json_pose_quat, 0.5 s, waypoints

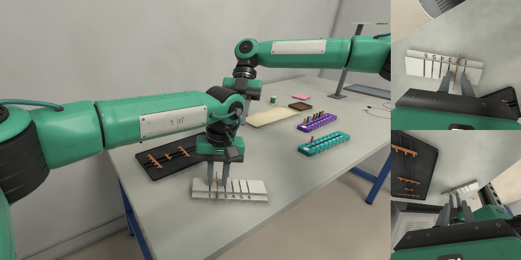R 537 -308 150, -35 50 -79, -82 -57 0, 30. L 471 -188 36, 0 0 -100, 63 78 0, 25. Camera 164 105 404, 72 -52 -47, -58 -81 0
{"right": {"position": [0.537, -0.308, 0.150], "rotation": [0.147, -0.840, 0.438, 0.285], "gripper": 0.030}, "left": {"position": [0.471, -0.188, 0.036], "rotation": [0.002, -0.333, -0.943, -0.001], "gripper": 0.025}}

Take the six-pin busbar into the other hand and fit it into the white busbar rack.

{"left": {"position": [0.463, -0.179, 0.112], "gripper": 0.105}}
